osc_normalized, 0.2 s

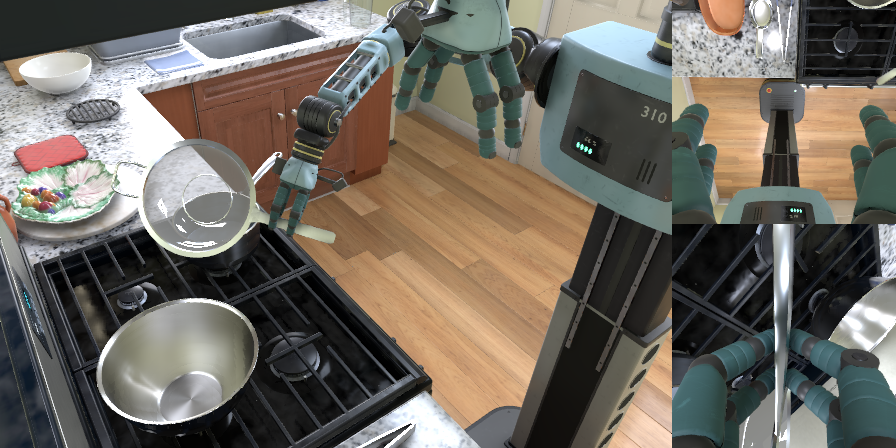R 498 -396 222, 53 19 -83, 53 69 49, 1, tips 19 -9 130, 19 8 130, -19 6 130, -19 -10 131. L 476 -16 603, 0 0 -100, 0 -100 0, 112, tips 19 66 131, 19 -66 131, -19 -66 131, -19 66 131. Camera 892 365 874, -45 -66 -61, -83 56 0

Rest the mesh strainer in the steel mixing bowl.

[0.148, 0.222, 0.051, 0.150, -0.107, -0.028, 1.00, -0.005, -0.005, 0.010, 0.006, 0.001, 0.009, 0.000, 0.000, 0.000, 0.000, 0.000, 0.000, 0.000, 0.000, 0.000, 0.000, 0.000, 0.000, -1.00, 0.000, 0.000, 0.000, 0.000, 0.000, 0.000, 0.000, 0.000, 0.000, 0.000, 0.000, 0.000]
